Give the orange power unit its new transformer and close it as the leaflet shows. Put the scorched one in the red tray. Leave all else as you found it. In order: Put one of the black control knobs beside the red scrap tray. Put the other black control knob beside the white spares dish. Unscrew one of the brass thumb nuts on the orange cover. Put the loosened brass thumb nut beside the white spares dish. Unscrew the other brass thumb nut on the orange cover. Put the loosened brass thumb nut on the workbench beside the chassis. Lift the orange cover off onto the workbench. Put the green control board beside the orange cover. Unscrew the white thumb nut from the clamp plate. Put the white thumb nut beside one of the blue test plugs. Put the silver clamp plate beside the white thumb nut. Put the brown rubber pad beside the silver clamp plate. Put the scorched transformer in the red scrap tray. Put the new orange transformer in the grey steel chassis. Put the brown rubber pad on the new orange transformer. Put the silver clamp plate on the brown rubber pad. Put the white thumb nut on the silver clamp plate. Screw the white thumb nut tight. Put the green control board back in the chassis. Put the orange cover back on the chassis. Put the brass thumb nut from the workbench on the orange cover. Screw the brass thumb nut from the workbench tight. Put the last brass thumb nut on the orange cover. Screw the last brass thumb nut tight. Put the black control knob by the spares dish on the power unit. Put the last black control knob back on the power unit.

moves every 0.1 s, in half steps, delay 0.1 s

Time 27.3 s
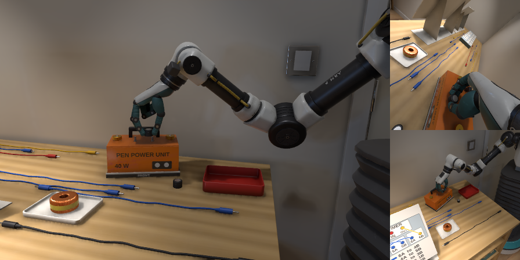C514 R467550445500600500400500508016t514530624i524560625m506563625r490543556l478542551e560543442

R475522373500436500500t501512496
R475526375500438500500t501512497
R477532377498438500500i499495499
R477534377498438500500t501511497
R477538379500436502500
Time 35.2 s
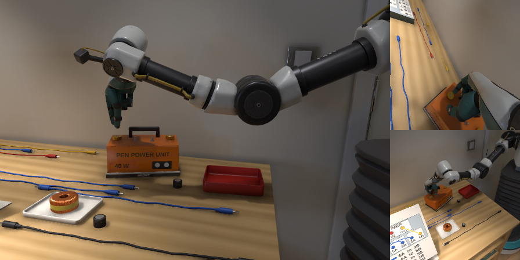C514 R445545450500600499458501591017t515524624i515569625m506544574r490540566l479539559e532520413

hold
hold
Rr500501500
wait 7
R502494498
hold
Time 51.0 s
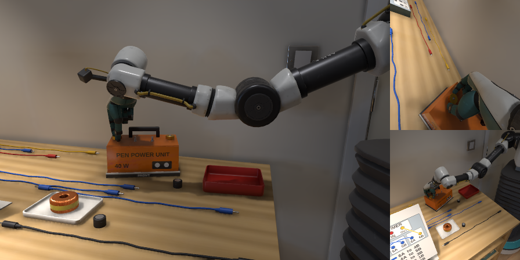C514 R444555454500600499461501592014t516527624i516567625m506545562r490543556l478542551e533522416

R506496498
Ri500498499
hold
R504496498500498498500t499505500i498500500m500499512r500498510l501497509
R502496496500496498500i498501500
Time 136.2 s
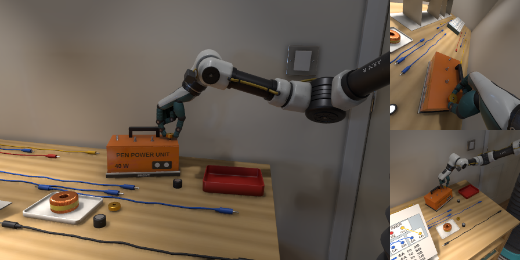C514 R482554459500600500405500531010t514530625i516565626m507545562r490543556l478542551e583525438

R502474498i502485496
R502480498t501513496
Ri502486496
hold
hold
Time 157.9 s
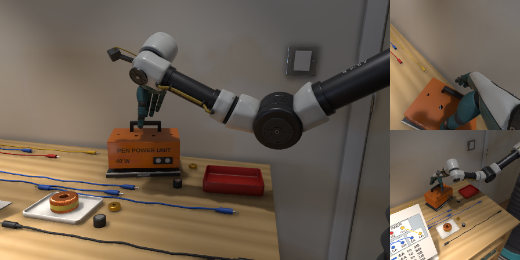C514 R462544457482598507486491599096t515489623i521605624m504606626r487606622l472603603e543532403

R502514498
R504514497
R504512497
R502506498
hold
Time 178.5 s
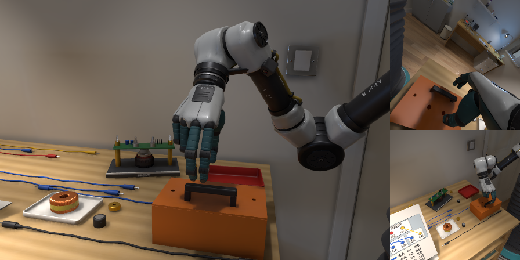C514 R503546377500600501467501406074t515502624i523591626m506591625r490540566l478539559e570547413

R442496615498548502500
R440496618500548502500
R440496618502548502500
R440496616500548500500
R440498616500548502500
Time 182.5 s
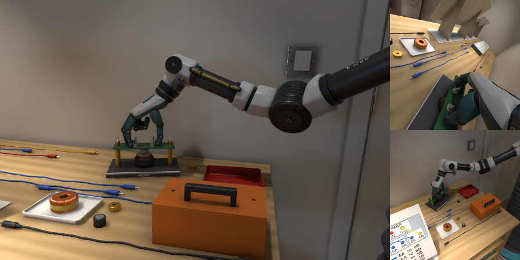C514 R464560454500600500401500486061t515509624i524585626m506585625r490540565l479539559e557527423

Rt501517498i500490499m500491499r500500497
Ri499489499m500490499r500500497l500500498
Rr500500497l500500498
Rt500517498r500500497l500501498
hold
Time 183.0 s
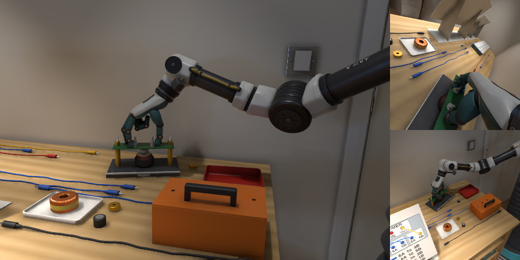C514 R464560454500600500401500486057t515511624i524583625m505584625r490540560l479539555e557527423

R504492497r500501498l500501498
R504482497
R502468498
R502456498m501492499r499501499l500501498
R502452498
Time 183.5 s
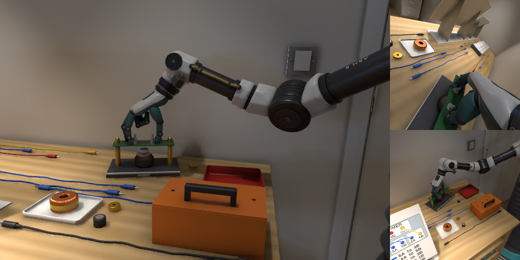C514 R464557454500600500401500486057t515511624i524583625m505584625r490541558l478541552e557527423

R502452498
R504462497r500501499
R504478497
hold
hold
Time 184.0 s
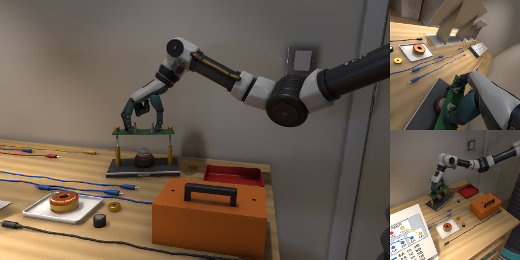C514 R464549454500600500401500486057t515511624i524583625m506584625r490542556l478542551e556524424

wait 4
R510496484
R520496467
R538500438502504502500
R554504412502508502500t502517498r500501500
R565516390500512500500
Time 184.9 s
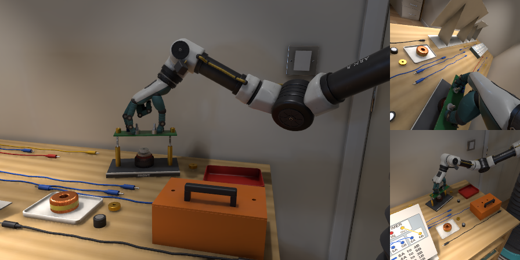C514 R467550449500600500401500487057t515511624i524583625m506584625r490542556l478542551e562528426

R568524383498516498500
R567538386498520498500
R563548390498526498500
R558562399498530500500
R549568414500532500500
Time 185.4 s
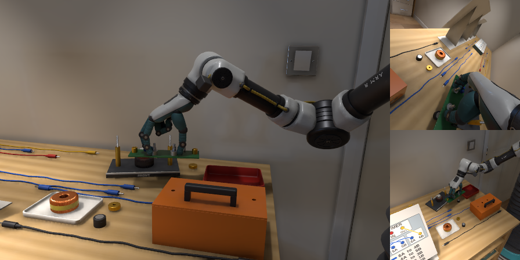C514 R483558422500600501400500502057t515511624i524583625m506584625r490543556l478542551e581540426

R536566440500526498500
R519554465500518498500
R508544487500510500500
R501538496500504500500
R502530500
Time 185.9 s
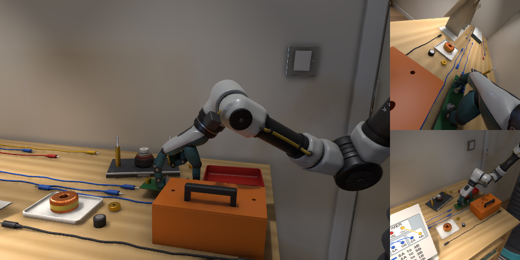C514 R491572410500600500402500521057t516511624i524583625m506584625r490543556l478542551e588556407

R502520498
R501512496
hold
hold
hold
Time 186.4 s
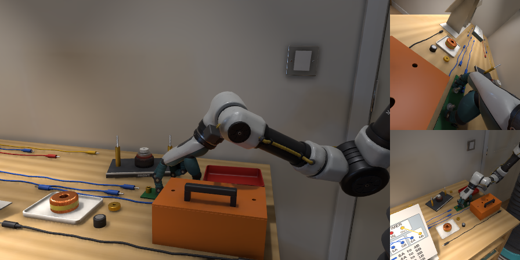C514 R491578410500600500402500521057t515511624i524583625m506584625r490543556l478542551e589558405

Rt500509500i499495500m501496500
Rt500501500i500501500m500500501
Rt500498500i500502500m500502500
Rt500496500i500504500m500504500
Rt500492500i500507500m500508500r500499502l500499501
Rt500492500m501509500r500500504l501498505
Rt500493500m501508500r500499504l500499504
Rt500498500m501506500r500497504l501498504
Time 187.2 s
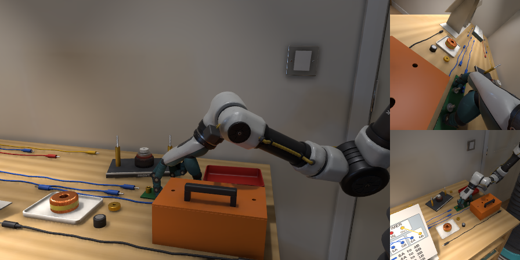C514 R491578410500600500402500521074t515502625i524591626m506592625r490542559l479540554e589558405

Rt500501500r500498504l500499504
Rr500499505l501500504
hold
Rm500500501
Rt500503500i499499500m500498500
Rt500510500i499495500m500494500r500500498l500500499
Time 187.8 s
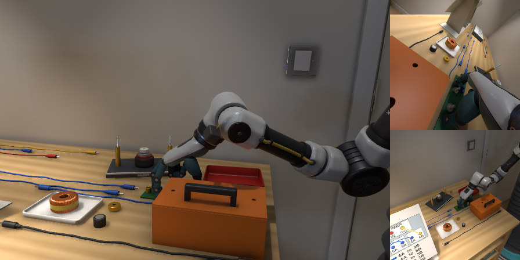C514 R491578410500600500402500521076t515502625i524591625m507595625r490540566l479539559e590558405

Rt500516500i499492500m500491500r500500497l500500497
R500494498m500491500r500500497
R500478498t500506500i500499500m500496500r500500497l501500498
R500460498t500505500i500494500m500496500r500500497l501501498
R500446498t500503500i500495500m500497500r500500497l500500498
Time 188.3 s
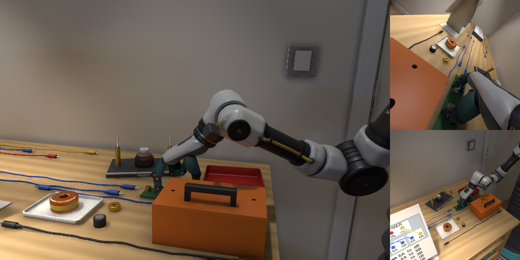C514 R491576410500600500402500521060t515511625i523586625m506587625r490540562l479540556e589558405

R502448498t500502500i500496500r500501498l500500498
R502462498t500501500i500498500m500499500l500500499
Rr500501500
Rt500501500i500499500r500500502l500500502
Rm500500499
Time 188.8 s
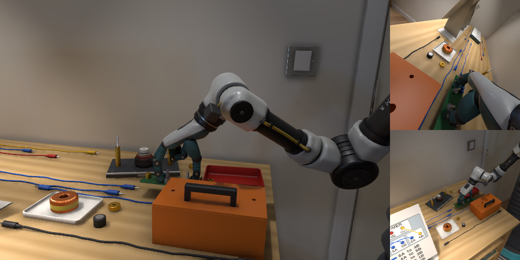C514 R491568409500600500402500521061t515510625i524585626m506587625r490541560l479540554e586555408

Rt500500499m500500499r500500502l500500502
R500494502502504500500t500505499i500497500m500497500r500500502l500500502
R497490508500510500500t500513499i499493500m500493500r499500500l501500500
R487486522500526500500t500509500i500490500m500490501r500500504l500499503
R474478544500544500500t500509501i500489500m500488501
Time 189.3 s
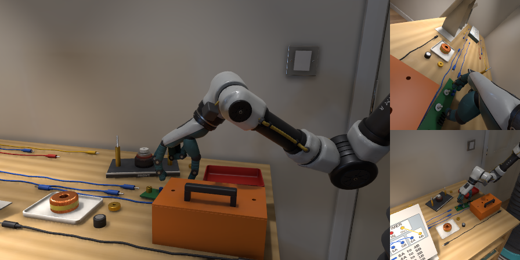C514 R490567411500600500403500525047t515518624i523579626m506581625r490541562l479540557e585555408

R461474566500564500500t500502501i500495500m500490501r500500503
R452470586502578500500t500502500i500496500m500495500
R445470597502588500500t500505499i500496500m500497499l501500500
R442468601502592500500t501514497i500491499m500494498r500500497l501501498
R447470596502586502500t499500500i500499500m500499500r500499500l501500500
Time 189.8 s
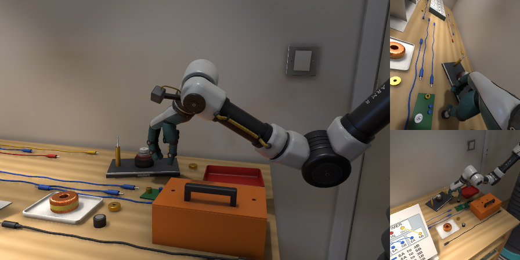C514 R479561430500600499434501575028t515526624i524568626m506570625r490540566l479539559e568552403

R454472587502578502500t499496501i500503500r500500501l500500501
R459474579502570502500i500504500
R463478568502562500500
R466480561502556500500
R471482553502548500500
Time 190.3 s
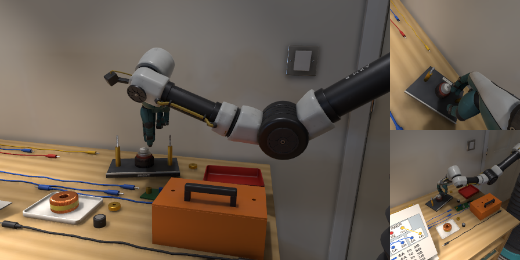C514 R468556449500600499489501599029t515525625i524569625m506569625r490540566l479539560e545536399

R479484539502536502500
R489488522502522502500
R497494508
hold
hold
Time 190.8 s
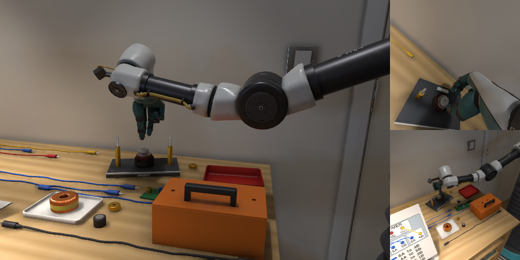C514 R463554457500600500511500599029t515525625i524569625m506569625r490540566l479539560e534520397

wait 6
R506494497
hold
hold
hold
R502516500500502500500
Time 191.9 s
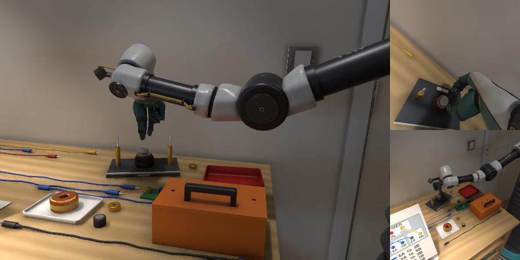C514 R464554457500600500510500599029t515525625i524569625m506569625r490540566l479539560e534521397

R500534500
R502544500
R502538498
R502530498
R502520498
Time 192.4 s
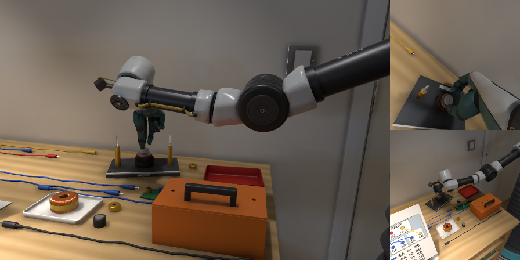C514 R464562457500600500511500599029t515525625i524569625m506569625r490540566l479539560e534522397

R504510497
hold
hold
hold
R502496498500498500500t500507500i500489500m500490500
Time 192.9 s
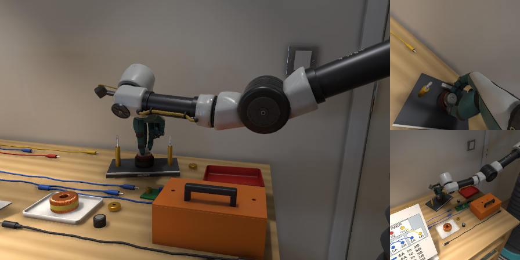C514 R463565457500600500511500599029t515525625i524569625m506569625r490540566l479539560e534522396

R502496498500496500500
R504496497500494500500t500507500i500495500m500494500
R504496497500494500500t501507498i499498499m500498498
R504496497500494500500t502519494i498492497m499493496r500500497l500500498
R504496497500490500500t503528489i498486495m499488494l501500497
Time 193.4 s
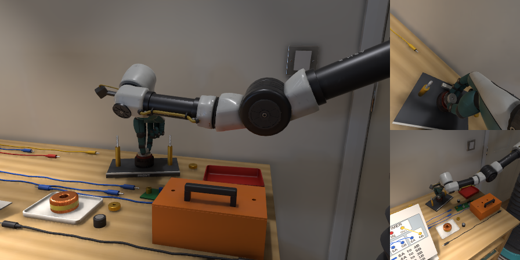C514 R463566457500600500508500600020t515529625i524564626m506563626r490540566l479539560e535523397

R504494499500466500500t503530488i498484494m499486494r500500497
R504494499500440500500i498483494m500486494r500500497l501501497
R502494500500442502500r500500497
R502494498500468502500t499530488m500488495r500500497l500500498
Rt496530488m500489495r500500497l500500498
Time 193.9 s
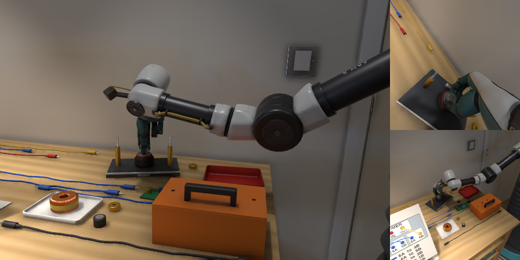C514 R464566457500600500475500597016t521530625i525563626m506560625r490540561l479540555e543532401

hold
Rt494530488m500490495r500501497l500501498
R500494498500496500500
R500494498500484500500
R500494498500470500500t494530487r499501499l500501499
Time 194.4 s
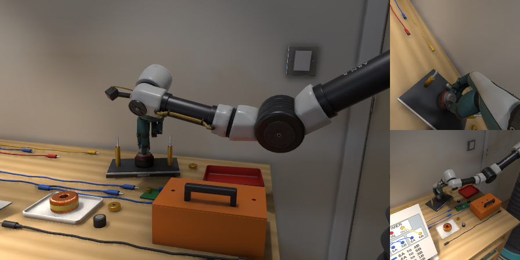C514 R464566457500600500472500596016t519530625i525563626m506560625r490541557l479541552e544533401

R500494498500460502500
R500494498500456502500
R498494498500456502500t493529488r500502499l500500499
R497494496500458500500
R499494496500472500500
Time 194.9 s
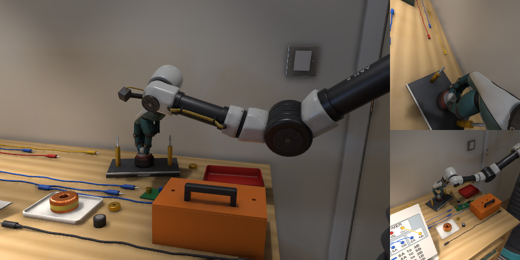C514 R464566457500600500443500582017t517530624i525563626m506560625r490543556l478542551e550536406

hold
Rt502525490i496487495
Rt506525491m499485494
Rt508528489i497487495m499484493
R504494501500480500500t508525491i497488496m499486494
